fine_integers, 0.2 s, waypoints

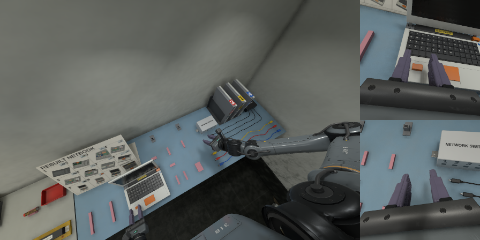R 362 -305 136, 64 21 -74, 31 -95 -1, 38. L 207 253 77, 87 1 -50, 1 -100 0, 36. Base. Camera 217 -29 900, 41 -21 -89, -45 -89 0
36234,-30549,13612,-27932,-4385,-10715,3769,20745,25319,7672,-27121,-118,-15671,3565,0,0,0

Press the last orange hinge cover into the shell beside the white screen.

36236,-30562,13622,-27930,-4387,-10716,3769,20744,25318,6171,-27106,-138,-15679,3565,-1,9,0
